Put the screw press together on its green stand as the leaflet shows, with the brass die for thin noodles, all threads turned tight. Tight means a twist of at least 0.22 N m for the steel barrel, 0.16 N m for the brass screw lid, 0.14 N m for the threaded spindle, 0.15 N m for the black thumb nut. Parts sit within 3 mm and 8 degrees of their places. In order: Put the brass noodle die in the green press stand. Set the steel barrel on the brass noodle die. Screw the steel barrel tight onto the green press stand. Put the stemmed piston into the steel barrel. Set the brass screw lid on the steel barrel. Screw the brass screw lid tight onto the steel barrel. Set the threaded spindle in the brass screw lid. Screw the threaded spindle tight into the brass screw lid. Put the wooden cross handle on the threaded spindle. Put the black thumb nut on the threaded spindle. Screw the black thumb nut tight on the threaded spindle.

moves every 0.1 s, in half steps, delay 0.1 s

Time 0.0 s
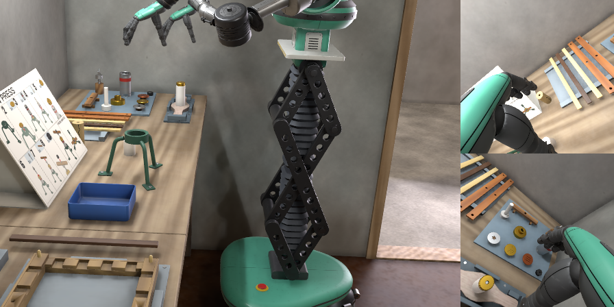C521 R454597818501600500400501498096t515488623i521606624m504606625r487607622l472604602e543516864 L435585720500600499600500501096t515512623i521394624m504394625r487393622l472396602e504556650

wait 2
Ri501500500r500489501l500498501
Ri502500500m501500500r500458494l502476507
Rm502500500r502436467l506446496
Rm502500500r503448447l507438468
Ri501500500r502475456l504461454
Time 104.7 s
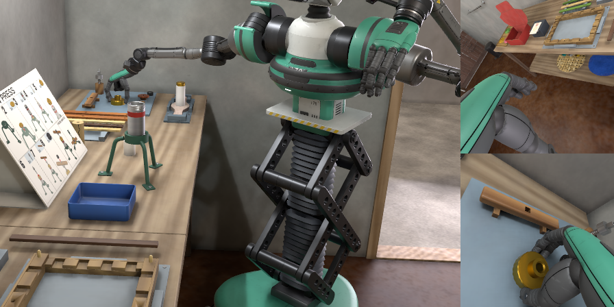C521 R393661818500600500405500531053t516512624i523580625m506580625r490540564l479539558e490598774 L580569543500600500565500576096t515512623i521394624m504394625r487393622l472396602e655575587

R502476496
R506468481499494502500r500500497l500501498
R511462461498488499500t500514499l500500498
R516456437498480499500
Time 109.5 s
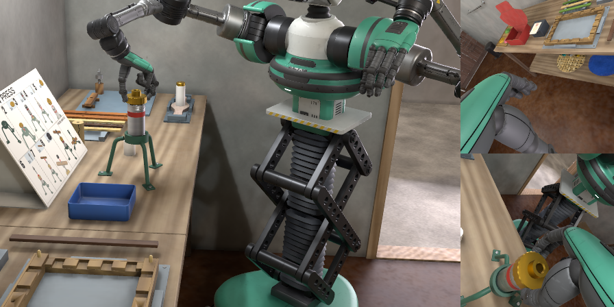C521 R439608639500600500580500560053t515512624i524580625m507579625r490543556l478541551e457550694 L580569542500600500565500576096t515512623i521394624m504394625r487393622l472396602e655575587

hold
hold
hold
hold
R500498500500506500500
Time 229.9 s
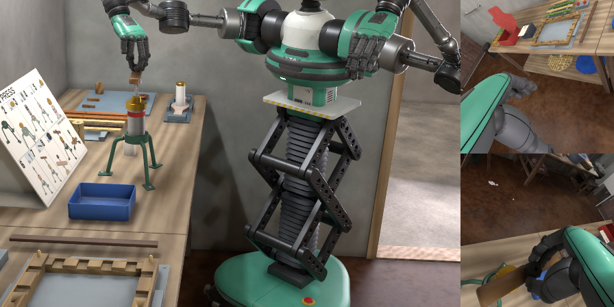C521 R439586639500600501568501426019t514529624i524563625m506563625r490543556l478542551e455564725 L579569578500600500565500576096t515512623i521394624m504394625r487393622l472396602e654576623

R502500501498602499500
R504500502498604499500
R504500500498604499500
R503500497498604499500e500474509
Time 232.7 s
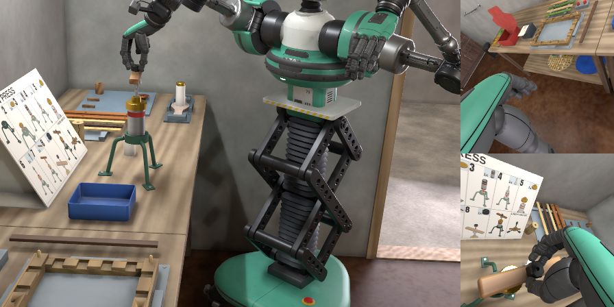C521 R439586638500600500417500556024t513528624i525566625m505567625r490543556l478542551e472540709 L579569578500600500565500576096t515512623i521394624m504394625r487393622l472396602e654575623

R501496503500392500500r500500501l500500501e450488598
R502498501500392500500t501498500r500499502l500499502
R502500501500392500500r500500503l500498504
R500500500500392500500r500500502e463528584
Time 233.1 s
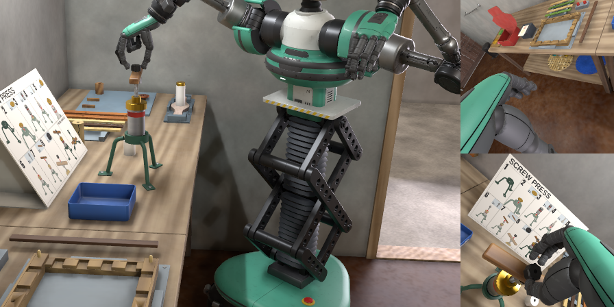C521 R439585638500600500402500481029t514525624i524569625m505569625r490542557l478542552e462537729 L579569579500600500565500576096t515512623i521394624m504394625r487393622l472396602e654575623

R500500500500392500500i499501500m501500500r500500502l501499504
R500498500500394500500t501499500r500497504l501499504
R500500500500396500500l501499503
R498500499501396498500r500498503l500500502e488538503
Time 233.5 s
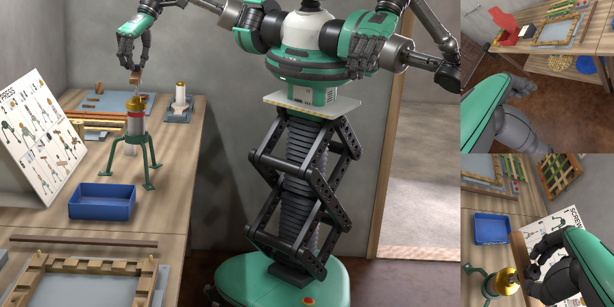C521 R439585638500600501446500416030t514524624i524569625m506569625r490541560l478539556e455545744 L579569579500600500565500576096t515512623i521394624m504394625r487393622l472396602e654575623

R498502499501398498500m500501500r500500502l500500502
R499500497499396497500r500500502
R501500498501394498500r500500502
R503502499500398500500
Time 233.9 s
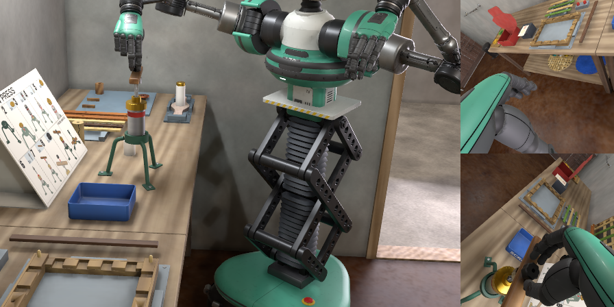C521 R439585638500600501520501402031t515524624i524570625m506570626r490540564l478539559e453553740 L579569579500600500565500576096t515512623i521394624m504394625r487393622l472396602e654575623

R503502499500414500500r500501501e530504411
R503500499500430500500
R502498501500440500500
R502502501500460500500
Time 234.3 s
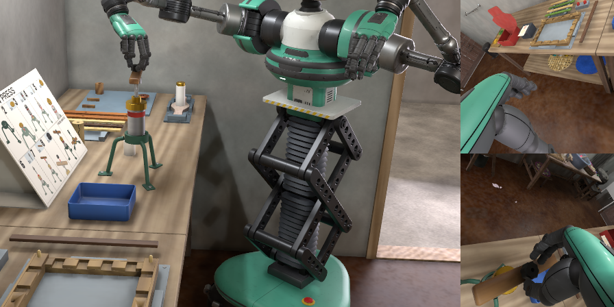C521 R439585638500600500575500434031t515524624i524570625m506570626r490540566l478539560e458555721 L579569578500600500565500576096t515512623i521394624m504394625r487393622l472396602e654575623

hold
hold
hold
Rt500502500i500498500m500497500
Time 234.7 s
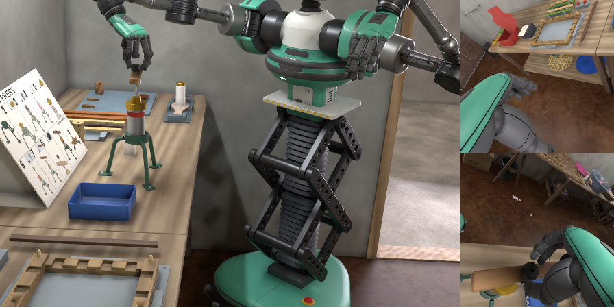C521 R439585638500600500586499448031t515524624i524570625m506570626r490540566l478539560e463555712 L579569578500600500565500576096t515512623i521394624m504394625r487393622l472396602e654575623

Rt500504500i500495500m500494500
Rt500504500
Rt500504500i500495500m500494500
Rt500499500i500495500m500494500
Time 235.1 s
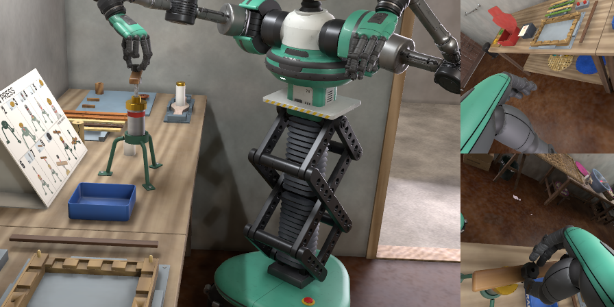C521 R439585638500600500585500448026t515526624i524567625m506566626r490540566l478539560e463555712 L579569578500600500565500576096t515512623i521394624m504394625r487393622l472396602e654575623

Ri500495500m500494500
Ri500500499m500494500
Ri500501500m500494500
Rt500503500i500498500m500498499
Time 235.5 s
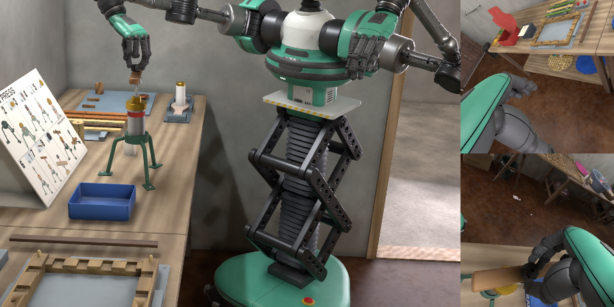C521 R439585638500600500585500448021t515525624i524562626m506559626r490540566l478539560e464555712 L579569578500600500565500576096t515512623i521394624m504394625r487393622l472396602e654575623

R499500502t501509499i500495500m500498498r500500499l501500498
Rr500500497
R499500502502514501500i499496499m500497498l501500497
R499500502502532501500t500507498i499495498m500496498r500500497
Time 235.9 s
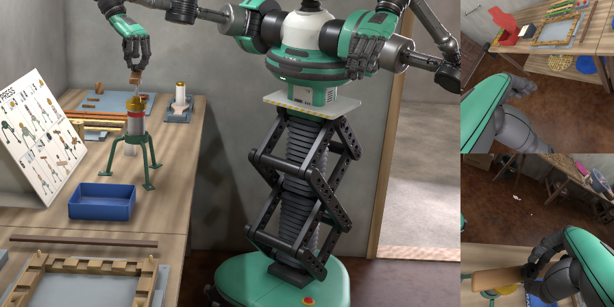C521 R439585638500600500585500448019t515527625i524562626m506559626r490540565l479539558e463555712 L579569578500600500565500576096t515512623i521394624m504394625r487393622l472396602e654575623

R499500502500556500500t501508498r500500497l500500497
R498498504498580499500t502509498m499495498e455496609
R498498504498594499500t502511498i499495499r500500497l500501498
R499498502498602499500t503511497i499494498m499494497r500500497l501501498
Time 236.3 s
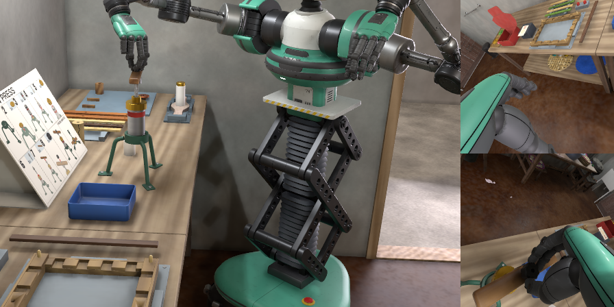C521 R439585638499600501559501419018t514527624i524561625m507559625r490540561l479539555e455555729 L579569578500600500565500576096t515512623i521394624m504394625r487393622l472396602e654575623

R502498501498604499500l501501498e494470574
R502498501498604499500r500501498l500501498
R504498502498604499500
R504498500497604501500e516454498
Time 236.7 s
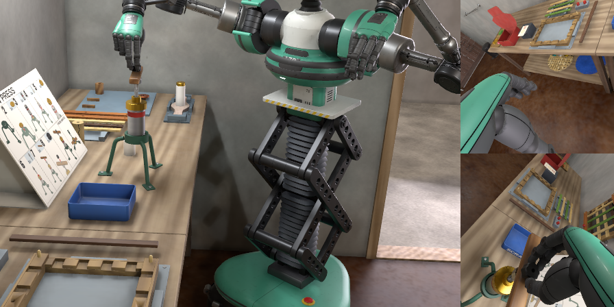C521 R438586638500600501496501400018t514527624i524561625m506558625r491540558l479540553e453549744 L579569579500600500565500576096t515512623i521394624m504394625r487393622l472396602e654575623

R504498500499606502500m500495498r499501499l500501499
R505498498500610500500e530452447
R505498498500612500500
R505498498500612500500r500501499
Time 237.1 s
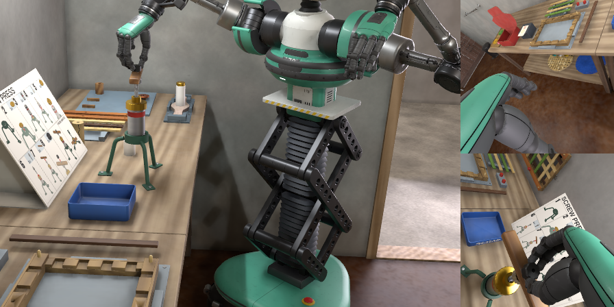C521 R438586639501600500420501440018t513527624i524561625m506559625r490542557l478542552e458540740 L579569579500600500565500576096t515512623i521394624m504394625r487393622l472396602e654575623

R506498496502612501500e548478399
R504498495502612501500
R505498493502610501500
R505498493500604500500t506511498r500501499
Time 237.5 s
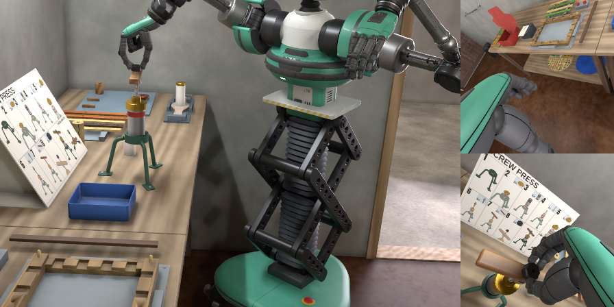C521 R438586639500600499402501519018t513527624i524561625m506559625r490542556l478542551e466536721 L579569579500600500565500576096t515512623i521394624m504394625r487393622l472396602e654575623

R502498495500594500500
R502500495500568500500
R502500495500532500500
hold
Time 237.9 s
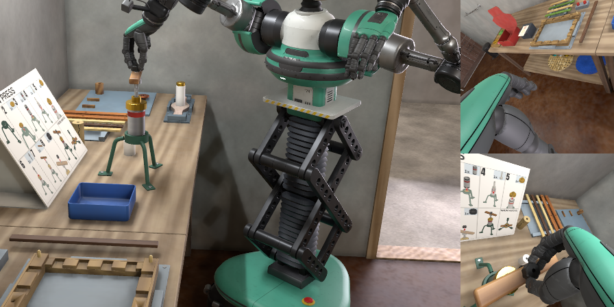C521 R439585639500600500434500575018t513528624i524562625m506560626r490543556l478542551e476543702 L579569579500600500565500576096t515512623i521394624m504394625r487393622l472396602e654575623

hold
R501500494500494500500t504506499i499494499m500495498e505490498
R501500494500486500500t501502500i500498500m500498500
R501498494500470500500t500499500i500501500m500501500
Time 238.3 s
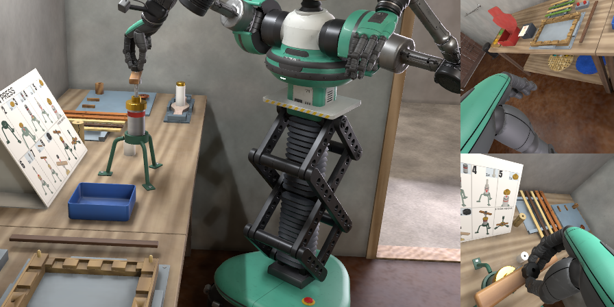C521 R439585639500600500436500577018t514528624i524562626m506560626r490543556l478542551e477543702 L579569579500600500565500576096t515512623i521394624m504394625r487393622l472396602e654575623

R499500493500452500500t500499500m500502500
R498500495500424500500t500498499i500502499m500502499
R500500496500402500500t500497500i500502500m500502500e451470588
R501498498500392500500t500495500i500506500m500506499r500499502l500499501
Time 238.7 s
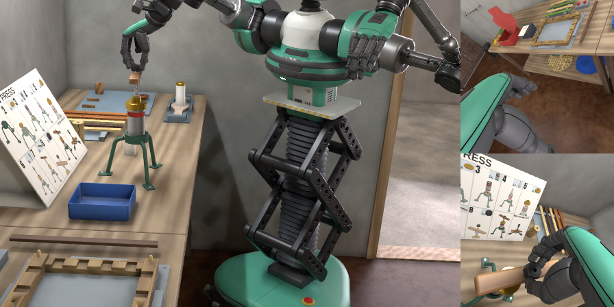C521 R439586639500600500413500549022t514526624i524564626m506563626r490543556l478542551e471538711 L579569578500600500565500576096t515512623i521394624m504394625r487393622l472396602e654575623

R502496501500392500500t501496500m500508499r500498504l501498503e452494599
R502498501498392499500t501499500l500498505
R500500500500392500500i499501500m500502500r500499506l500500504
R498500499500392500500r500499505l500499503e467532575
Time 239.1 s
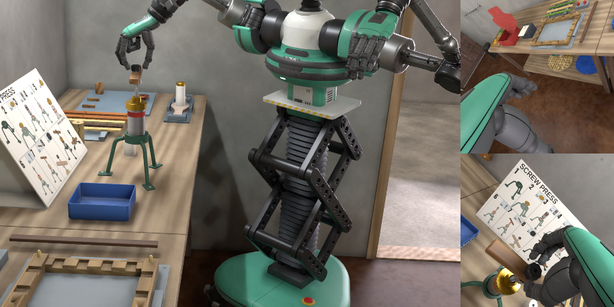C521 R439586638500600500404500471033t514522624i524570626m506571625r490541559l479540554e461537732 L579569578500600500565500576096t515512623i521394624m504394625r487393622l472396602e654575623

R498500499500392500500r500500504l500500502
R497498501498396499500r500500502
R497498501498400499500r500500502l501500502
R498500499501400498500
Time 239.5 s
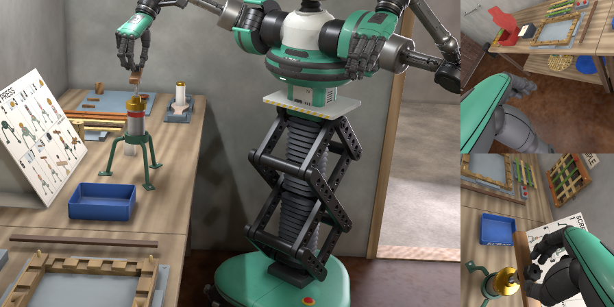C521 R439585638499600500455500411032t514523624i523570626m506570625r490541564l478540557e455545745 L579569579500600500565500576096t515512623i521394624m504394625r487393622l472396602e654575623

R498502499501398498500
R498502499501396498500r500500501l500500501
R500502500500394500500
R503502499500406500500
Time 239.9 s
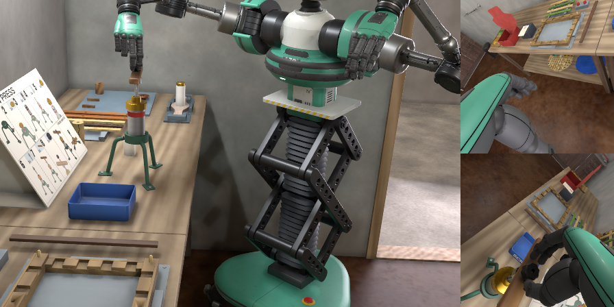C521 R439585638500600501529501404032t514523624i523570626m506570625r490540566l479539559e453554738 L579569579500600500565500576096t515512623i521394624m504394625r487393622l472396602e654575623

R503502499500424500500
R502500501500436500500
R502500501500444500500
R502502501502468501500
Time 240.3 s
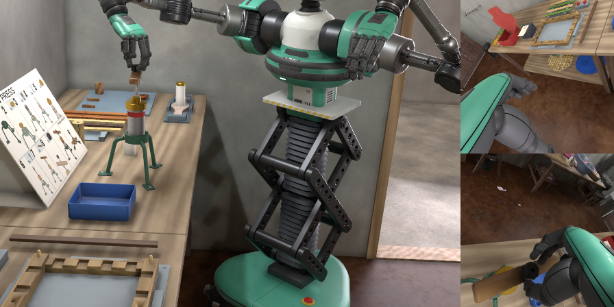C521 R439585638501600500578499438032t514523624i523570626m506570625r490540566l479539559e459556719 L579569578500600500565500576096t515512623i521394624m504394625r487393622l472396602e654575623

R502500501501490503500
hold
hold
hold
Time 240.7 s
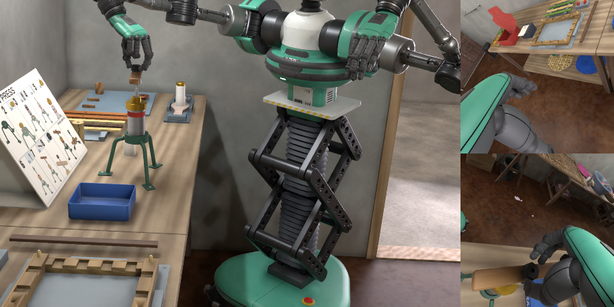C521 R439585638500600500587500450032t514523624i523570626m506570625r490540566l479539559e464556712 L579569578500600500565500576096t515512623i521394624m504394625r487393622l472396602e654575623

hold
R501500498
R501500498
hold
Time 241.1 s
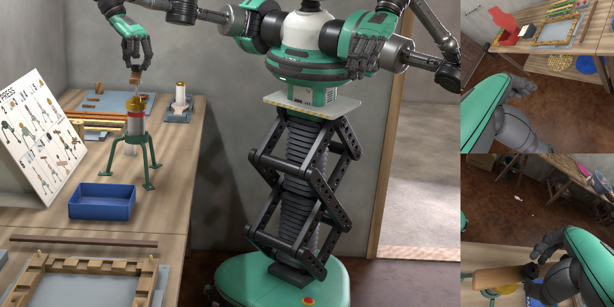C521 R439585638500600500586500450032t514523624i523570626m506570625r490540566l479539559e464556712 L579569578500600500565500576096t515512623i521394624m504394625r487393622l472396602e654575623

hold
Rt501502500i500496500m501497500
Rt501504500i500494500m501495500
Rm500495500
Rt500499500i500494500m500495500
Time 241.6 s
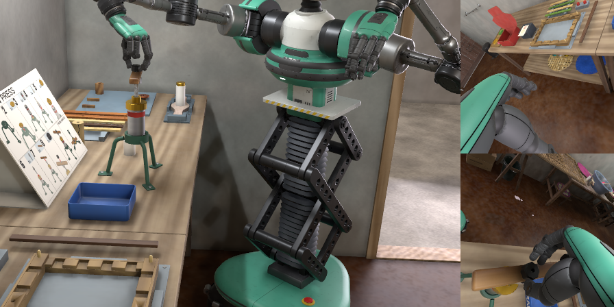C521 R439586638500600500586500450028t515524624i523567626m507568625r490540566l479539559e464556711 L579569578500600500565500576096t515512623i521394624m504394625r487393622l472396602e654575623

Ri500494500m500495500
Ri500494500m500495500
Ri500500499m500495500
Rm500495500
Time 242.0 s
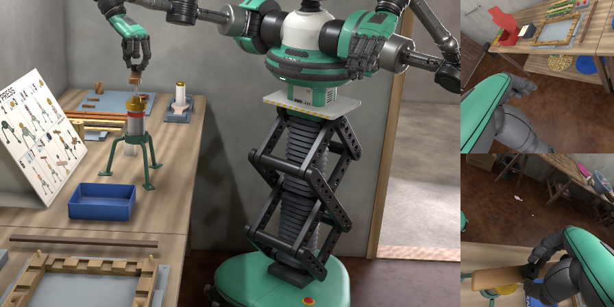C521 R439585638500600500586500450024t515524624i524562626m507562625r490540566l479539559e464556711 L579569578500600500565500576096t515512623i521394624m504394625r487393622l472396602e654575623

Rm500495500
Rt500502500i500497500m500499499
Rt501507499i499495499m500497498r500500498l500500499
Rt501511498i499493499m499496497r500500497l501500497
R499500502500504500500t501509499i499495499
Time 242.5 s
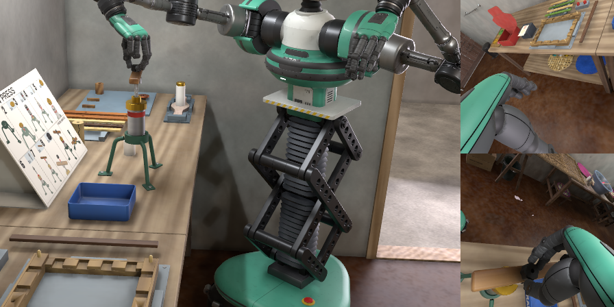C521 R439585638500600500586500450021t515525624i524561625m507559625r490540565l478539559e464556711 L579569578500600500565500576096t515512623i521394624m504394625r487393622l472396602e654575623

R499500502500516500500t501507499r500500497
R497498501500534500500t501506499r500500497l500500498
R497498501500560500500t501508498i499495498l500500498e456500592
R499498502498580499500t501509498i499494498r500500497l500500498
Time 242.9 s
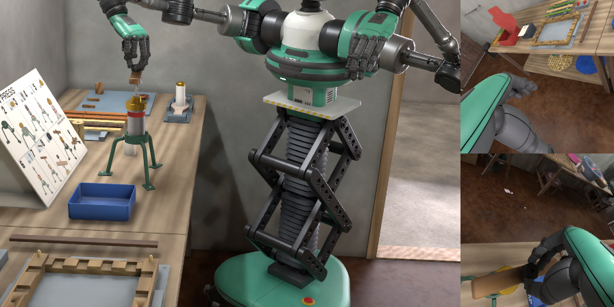C521 R439585638500600500579501439020t514525624i524561626m506559625r490540562l479539556e460556718 L579569578500600500565500576096t515512623i521394624m504394625r487393622l472396602e654575623

R499498502498594499500t501510498m500496499r500500497l501501498
R499498502498602499500l500501498e482482592
R502498501498604499500r500501497l500501498
R504498502498604499500i499493498l500501498
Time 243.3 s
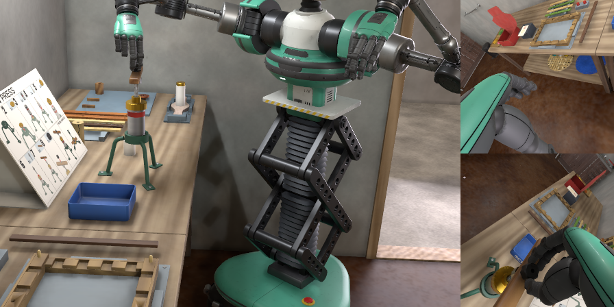C521 R438586638500600501515501401019t514526624i524561626m506559625r491540559l479540553e453554739 L579569579500600500565500576096t515512623i521394624m504394625r487393622l472396602e654575623

R504498500498604499500e509458524
R504498500498604499500t503509498m500495498r499501499l500501499
R506498501500606500500
R507498499500610500500e527454444
